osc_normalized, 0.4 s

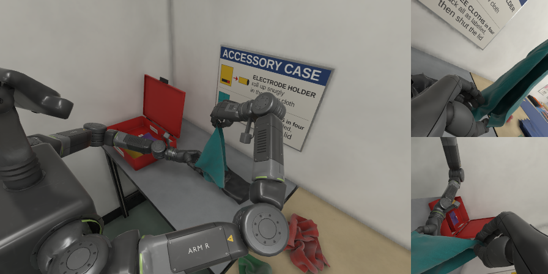R 544 -102 1197, 36 44 -83, -36 88 31, 0, tips 14 48 122, 20 56 126, 4 53 125, -13 49 122, -28 51 109. L 522 -56 977, -16 -97 -18, -99 16 0, 28, tips 15 -26 124, 21 -68 125, 4 -68 125, -12 -69 122, -28 -71 109. Base. Camera 32 -470 1559, 64 54 -55, 67 -74 5

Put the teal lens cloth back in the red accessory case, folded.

[0.000, 0.000, 0.000, 0.000, 0.000, 0.000, 1.00, 0.000, 0.000, 0.000, 0.000, 0.000, 0.000, 0.000, 0.000, 0.000, 0.000, 0.000, 0.000, 0.000, 0.000, 0.000, 0.014, 0.092, 0.020, 0.000, 0.000, 0.000, 0.28, 0.000, 0.006, 0.000, 0.000, -0.006, 0.000, 0.000, -0.006, 0.000, 0.000, -0.006, 0.000, 0.000, -0.007, 0.000, 0.000, 0.000, 0.000]
